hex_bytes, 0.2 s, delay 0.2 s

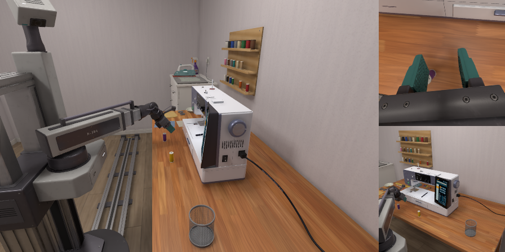R -120 482 1137, 55 79 26, 42 0 -91, 48. Base. Camera 585, 0 38 93, 100 0 0

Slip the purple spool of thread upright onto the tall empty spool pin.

7AF79B7F87F87A48057D5800800800
